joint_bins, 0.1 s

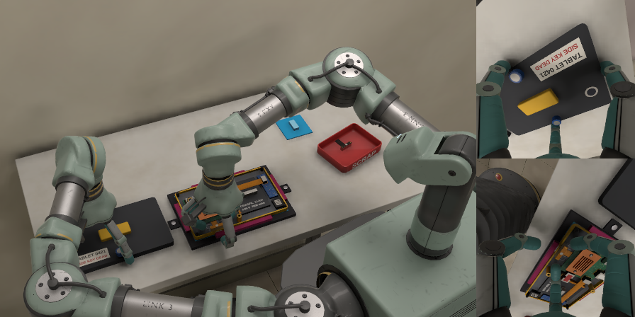R joints 107 -10 -101 88 -99 92 -104, 396 153 29, -1 1 -100, 99 -16 -2, 50, tips 0 -33 134, 29 16 134, -29 17 134. L joints 91 56 -86 92 -128 117 78, 515 368 14, 0 0 -100, 16 99 0, 142, tips 0 80 146, 71 -42 146, -72 -42 145. Torso joints 247. Base. Camera -311 568 1081, 58 -38 -72, -53 -85 1

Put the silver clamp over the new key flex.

130 132 129 131 129 129 126 91 128 128 128 128 128 128 128 128 128 128 128 128 128 128 128 128 239 128 128 128 128 128 128 128 128 128 128 128 128 128
